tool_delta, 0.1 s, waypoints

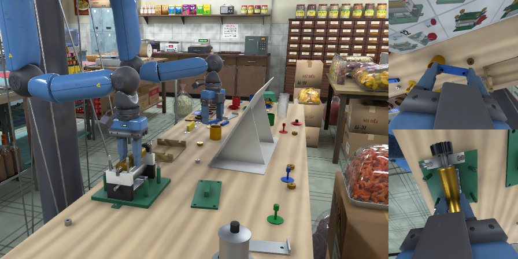R -178 352 903, 1 100 1, 96 -1 -28, 31. L 77 352 1355, 0 100 0, -74 0 -67, 71. Base. Camera 1273, 0 28 96, 100 -1 0

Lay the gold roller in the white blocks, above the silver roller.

R501500511500500500469 L500500500500499501491 B500500500
